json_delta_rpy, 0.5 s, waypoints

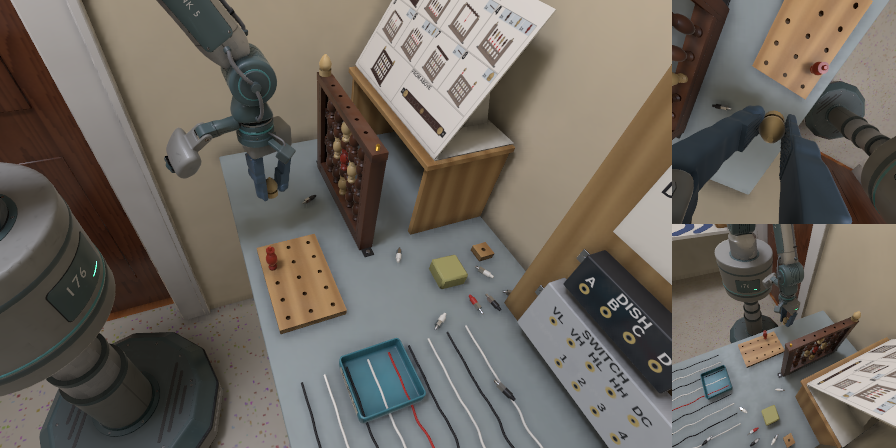R 497 157 151, 0 -1 -100, -85 -52 0, 26. Camera 591 -421 690, 6 67 -74, 100 -6 4

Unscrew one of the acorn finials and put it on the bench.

{"arm": {"position": {"x": -51.1, "y": 8.9, "z": -106.4}, "rotation": {"roll": 0.2, "pitch": 0.2, "yaw": -15.4}, "grip": 0.00}}
